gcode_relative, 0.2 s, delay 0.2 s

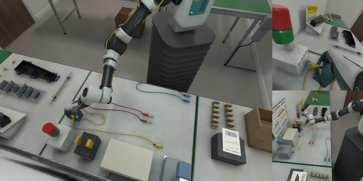R 350 -722 840, 36 -22 -91, -53 -85 0, 2, tips 18 34 106, 18 58 108, 7 44 65, -10 42 57, -21 41 52. Base. Camera 723 -461 1587, -54 12 -83, 22 98 0

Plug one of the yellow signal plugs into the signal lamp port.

G91 G1 X7.7 Y-3.9 Z-0.6 A-0.1 B-0.4 C0.9 S0.0
